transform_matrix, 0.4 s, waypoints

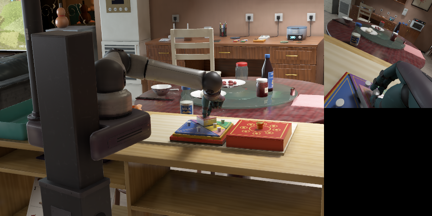R 649 31 97, 14 35 -92, 95 22 23, 6, tips 15 35 124, 24 56 125, 6 55 125, -10 42 56, -22 42 51. Base. Camera -996 -1001 639, 77 58 -26, 59 -80 -5
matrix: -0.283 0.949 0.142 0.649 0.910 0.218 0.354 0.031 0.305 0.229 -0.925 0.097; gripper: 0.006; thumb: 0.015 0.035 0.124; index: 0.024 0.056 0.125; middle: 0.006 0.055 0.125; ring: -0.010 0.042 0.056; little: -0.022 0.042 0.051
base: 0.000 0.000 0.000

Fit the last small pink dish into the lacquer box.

matrix: -0.285 0.948 0.140 0.649 0.908 0.220 0.357 0.031 0.308 0.229 -0.923 0.086; gripper: 0.000; thumb: 0.016 0.044 0.121; index: 0.023 0.050 0.123; middle: 0.006 0.051 0.123; ring: -0.011 0.042 0.057
